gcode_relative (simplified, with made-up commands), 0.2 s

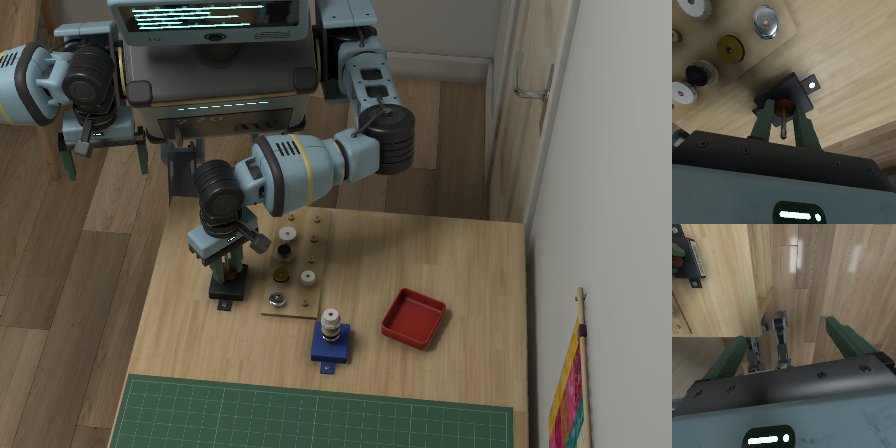R 379 -207 176, 0 0 -100, 0 -100 0, 110. L 517 -22 43, -1 1 -100, 53 -85 -1, 28. Base. Camera 1732 -6 1560, -65 9 -76, 13 99 1

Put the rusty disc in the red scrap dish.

T2 G91 G1 X0.0 Y0.1 Z12.9 A0.0 B0.0 C0.0 S0.0
